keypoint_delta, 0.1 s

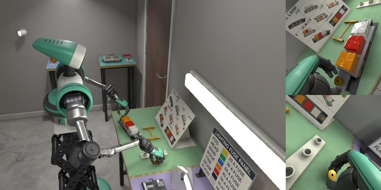R 102 1099 1196, 0 100 0, 96 0 29, 19, tips 15 30 124, 24 64 125, 6 64 125, -10 40 63, -21 39 57. L -142 1054 1684, 0 100 0, -99 0 16, 28, tips 16 -25 124, 24 -69 126, 6 -68 125, -10 -42 58, -22 -40 53. Base. Camera 1124, 1 46 89, 100 -2 0

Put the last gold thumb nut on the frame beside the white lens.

R492475518514501503484501498t501513496i499492498m500493498r500500498l501500498 L500500500496500500505500499t499500500i500500500m501499500r500503504l500501503 B500500500
